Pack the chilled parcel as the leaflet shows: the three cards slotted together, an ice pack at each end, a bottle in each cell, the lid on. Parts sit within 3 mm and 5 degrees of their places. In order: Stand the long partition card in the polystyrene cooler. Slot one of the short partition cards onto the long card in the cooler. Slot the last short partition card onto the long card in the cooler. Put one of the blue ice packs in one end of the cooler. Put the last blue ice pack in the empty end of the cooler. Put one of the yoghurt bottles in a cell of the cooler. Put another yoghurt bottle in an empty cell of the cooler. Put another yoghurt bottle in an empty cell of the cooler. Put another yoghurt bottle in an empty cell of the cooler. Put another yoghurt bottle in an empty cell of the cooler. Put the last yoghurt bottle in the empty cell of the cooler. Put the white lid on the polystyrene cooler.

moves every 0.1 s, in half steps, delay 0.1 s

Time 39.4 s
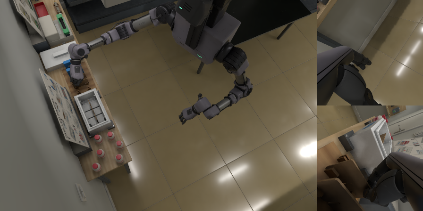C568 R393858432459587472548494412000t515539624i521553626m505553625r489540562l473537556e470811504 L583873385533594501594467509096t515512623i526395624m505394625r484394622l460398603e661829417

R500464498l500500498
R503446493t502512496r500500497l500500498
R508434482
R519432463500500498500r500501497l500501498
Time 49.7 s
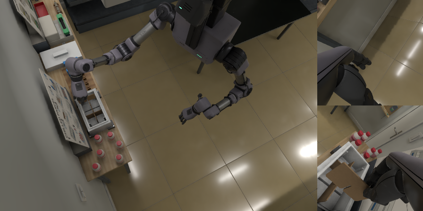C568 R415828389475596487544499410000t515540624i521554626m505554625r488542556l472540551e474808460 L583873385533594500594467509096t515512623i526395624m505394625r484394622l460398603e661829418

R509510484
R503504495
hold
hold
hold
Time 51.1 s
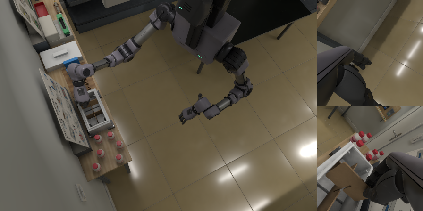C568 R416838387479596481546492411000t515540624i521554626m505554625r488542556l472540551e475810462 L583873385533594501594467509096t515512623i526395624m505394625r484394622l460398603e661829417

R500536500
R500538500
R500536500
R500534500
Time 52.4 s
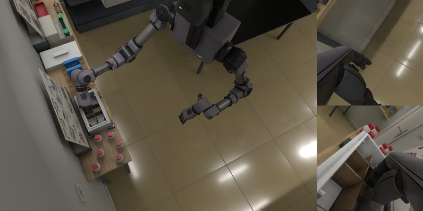C568 R416854387479596481546492411000t515539625i521554626m505554625r488542556l472540551e478813462 L583873385533594501594467509096t515512623i526395624m505394625r484394622l460398603e661829418

Rt500501500i500499500m500499500r500500501
Rt500499500i500501500m500501500r500499500
Rr500499500
Rt500500499i500501500m500502500
Rt500499500i500502500
Rt500495500i501506500m500505500
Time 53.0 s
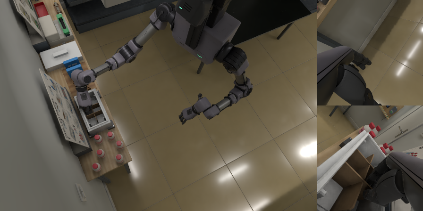C568 R416855387479596481546492411002t514538624i521555626m505556625r488541556l472540551e478813462 L583873385533594501594467509096t515512623i526395624m505394625r484394622l460398603e661829417

Rt500494500i501506499r500499504l500499504
Rt501496500r500499505l501498506
Rr500500507l500498506
Rr500500506l500499504
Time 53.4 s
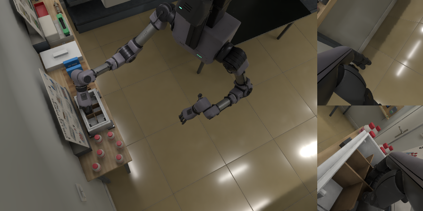C568 R416855387479596481546492411013t515533624i522561625m505561625r489540561l473538555e478813462 L583873385533594501594467509096t515512623i526395624m505394625r484394622l460398603e661829417

Rl500500503
R500488500
R500470500
R494454511
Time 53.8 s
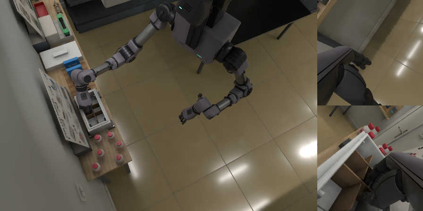C568 R416853387479596481546492411013t515533624i522561625m505561625r489540565l473538559e478813462 L583873385533594501594467509096t515512623i526395624m505394625r484394622l460398603e661829417

R488442529
R477448554i500499500
R468464579502500502500
R464480590
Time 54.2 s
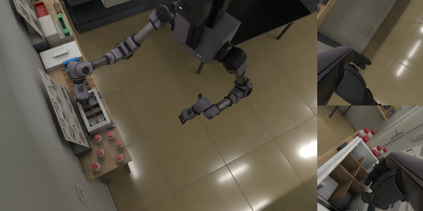C568 R412842396479596481546493411013t515533624i522561625m505561625r489540566l473538559e474812468 L583873385533594501594467509096t515512623i526395624m505394625r484394622l460398603e661829417

R463486594
R461486594
R461486592500500500500
R461490594
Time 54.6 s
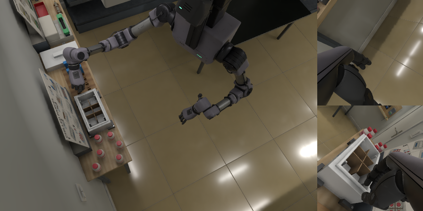C568 R403838419478596482546494411013t515533624i522561625m505561625r489540566l473538559e466809490 L583873385533594501594467509096t515512623i526395624m505394625r484394622l460398603e662829417

R461494596500500502500
R461496594
R461498594
R463500592
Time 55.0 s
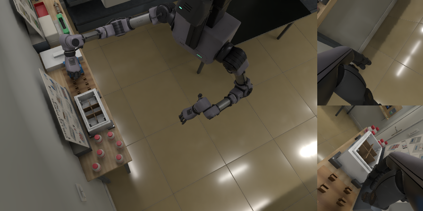C568 R395837440477596482546494411013t515533624i522561625m505561625r489540566l473538559e462801506 L583873385533594501594467509096t515512623i526395624m505394625r484394622l460398603e662829417

R465502585
R472508568500500502500
R483518543
R492518522
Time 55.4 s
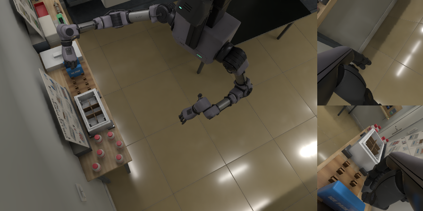C568 R389838454476595482546495411013t515533624i522561625m505561625r489540566l473538559e461796513 L583873385533594501594467509096t515512623i526395624m505394625r484394622l460398603e662829417

R498510509
hold
hold
hold
R499520496t500496500i500504500m500504500
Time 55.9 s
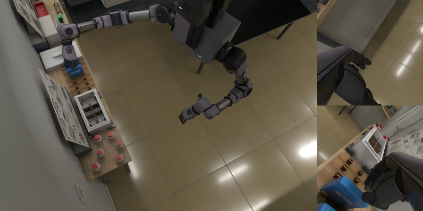C568 R388840456476595482546495411013t515533624i522561625m505561625r489540566l473538559e461796514 L583873385533594501594467509096t515512623i526395624m505394625r484394622l460398603e661829417

R499540494t500493500i501507500m500507500
R499546494t500490500i501510500m500510500
R500540498
R500524500502500500500
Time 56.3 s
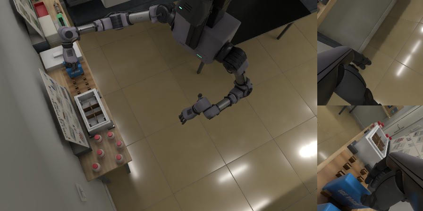C568 R388847455476595482546495411026t515526624i522567625m505568625r489540566l473538559e461798510 L583873385533594501594467509096t515512623i526395624m505394625r484394622l460398603e661829418

R500510500
hold
hold
Rt500503500i500499500m500498500
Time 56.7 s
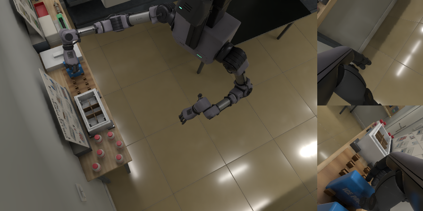C568 R388850455477596483546495411034t515522624i523571625m505571625r489540566l473538559e461799508 L583873385533594501594467509096t515512623i526395624m505394625r484394622l460398603e661829418

Rt500506500i500496500m500495500
hold
Rt500505500i500496500m500495500
Rt500504500i500496500m500495500
Rt500504500i500496500m500495500
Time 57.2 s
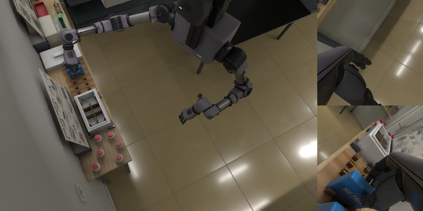C568 R388850455477596483546495411024t515528624i522567625m505566625r489540566l473538559e461799509 L583873385533594501594467509096t515512623i526395624m505394625r484394622l460398603e661829417

Rt500499500i500496500m500499500
Ri500496501
Ri500496500
Rt500507498i500499499m500497499
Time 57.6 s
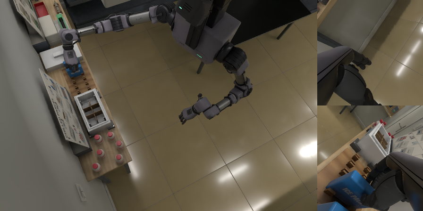C568 R388850455477596483546495411021t515528625i522563626m505564626r489540566l473538559e461799509 L583873385533594501594467509096t515512623i526395624m505394625r484394622l460398603e661829417

Rt501514497i500497498m500494498r500500498l500500498
Rt502519495i500494498m500492497r500500497
R500496500t502518495i499492498m500492497l500500497
R500480500m500491497r500500497
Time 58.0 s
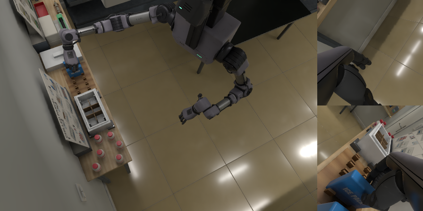C568 R388850455477596483546495411017t515531624i522563625m505563625r489541564l473538558e461799509 L583873385533594501594467509096t515512623i526395624m505394625r484394622l460398603e661829417

R502460498i499491497m500491496r500500497l500500498
R506442489l500500498
R513434475r500501497l500500498
R524438452
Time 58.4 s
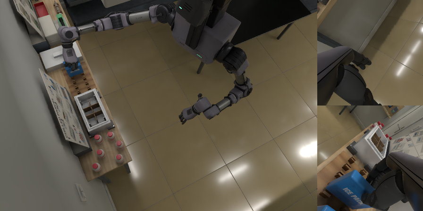C568 R389840454476596483546496411017t515531624i522563625m505563625r489541560l473538555e461797512 L583873385533594501594467509096t515512623i526395624m505394625r484394622l460398603e661829417

R536446429r500501497l500501498
R542452417
R543454415
R543456415m500492497r500501499l500501499
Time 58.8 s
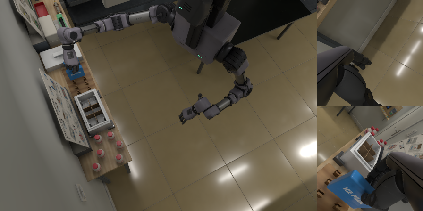C568 R397829438476596483546496411017t515531624i522563625m505562625r488542557l473539553e461800506 L583873385533594501594467509096t515512623i526395624m505394625r484394622l460398603e661829418

R545460415
R545470413
R544476411l500501499
R548484408
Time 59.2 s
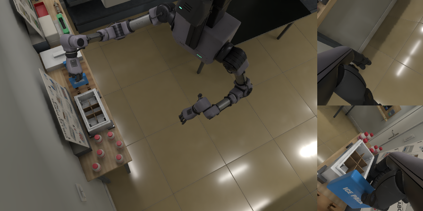C568 R406821419477596483546495411017t515531624i522563625m505563625r488543556l472539552e464806490 L583873385533594500594467509096t515512623i526395624m505394625r484394622l460398603e661829418

R548492408
R548498408
R548498408
R548498408
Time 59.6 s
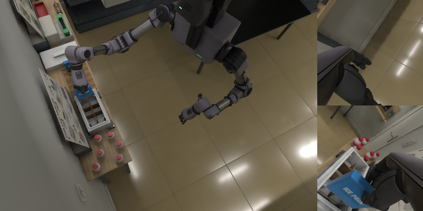C568 R417820399477596483546495411017t515531624i522563625m505563625r488543556l472540551e472810469 L583873385533594500594467509096t515512623i526395624m505394625r484394622l460398603e661829418

R546498408
R547498406
R548498408
R545498415
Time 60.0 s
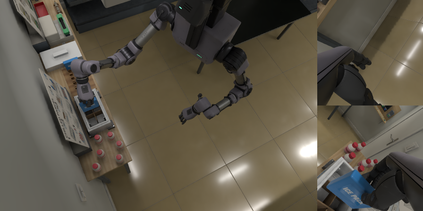C568 R426820381477596483546495411017t515531624i522563625m505563625r488543556l472540551e479809454 L583873385533594500594467509096t515512623i526395624m505394625r484394622l460398603e661829418

R539500426
R529506445
R517512466
R507508484
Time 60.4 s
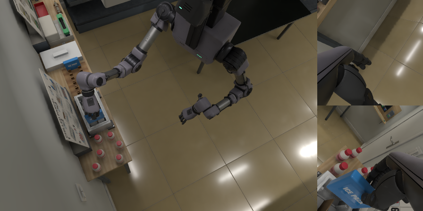C568 R435821364477596483546495411017t515531624i522563625m505563625r488543556l472540551e488806440 L583873385533594500594467509096t515512623i526395624m505394625r484394622l460398603e661829418

hold
R500498500
hold
R500502500
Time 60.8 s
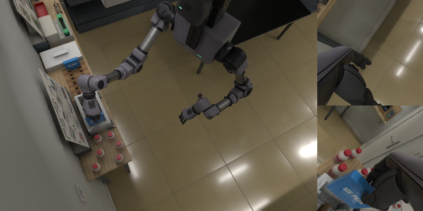C568 R435822363477596483546495411017t515531624i522563625m505563625r488543556l472540551e488806439 L583873385533594501594467509096t515512623i526395624m505394625r484394622l460398603e661829418

R500512500500498500500
R498524502502496500500
R498530502
R500532500
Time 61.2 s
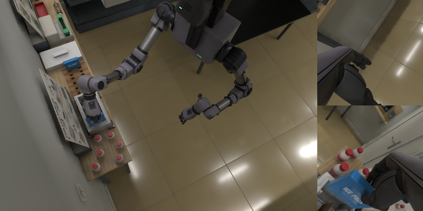C568 R435825363477596483547496412017t515531624i522563625m505563625r488543556l472540551e488806440 L583873385533594501594467509096t515512623i526395624m505394625r484394622l460398603e661829417

R500534500
R500540500
R500548500
R500554500
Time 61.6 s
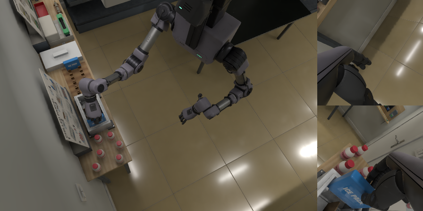C568 R435834363477596483547496412017t515531624i522563625m505563625r488543556l472540551e490809442 L583873385533594501594467509096t515512623i526395624m505394625r484394622l460398603e661829417

R500550500
R500538500
R500528500
R500520500
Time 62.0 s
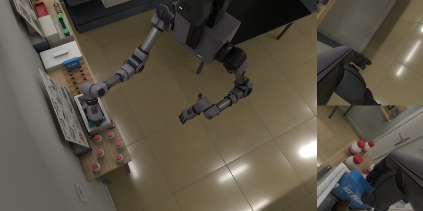C568 R435844363477596483547496412017t515531624i522563625m505563625r488543556l472540551e491811443 L583873385533594501594467509096t515512623i526395624m505394625r484394622l460398603e661829417

R500512500
hold
hold
R500502500t500508498i500496499m500496499
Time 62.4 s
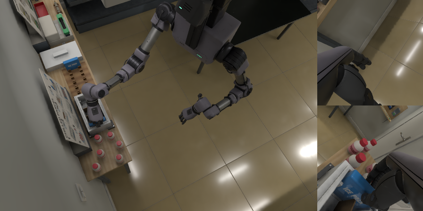C568 R435846363477596483547496412017t515531624i522562625m505562625r488543556l472540551e491812443 L583873385533594501594467509096t515512623i526395624m505394625r484394622l460398603e661829417

Rt500499500i500499500m500499500
Ri500501500m500501500
hold
Rt500501500i500502500m500502500
Rt500500499i500502500
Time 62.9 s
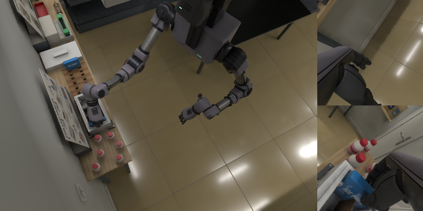C568 R435846363477596483547496412021t515528625i522563625m505564625r488543556l472540551e491812443 L583873385533594501594467509096t515512623i526395624m505394625r484394622l460398603e661829418

Rt500496500i501507501m500505500
Rt500494500i501509501m500505500r500498505l500499504
Rt500496500i501509501r500499505l501497505
Ri500503500r500499505l501498506
Ri500499500r500499505l500499504
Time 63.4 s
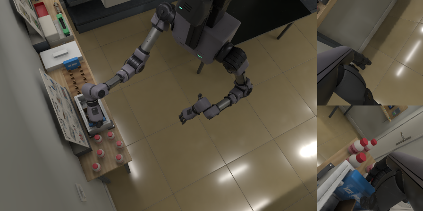C568 R435847363477596483547496412032t515523625i523572626m505569625r488541560l473539554e491812443 L583873385533594501594467509096t515512623i526395624m505394625r484394622l460398603e661829418

Rt500501500i500498500r500499505l500500503
hold
R500498500l500500501
R498488502
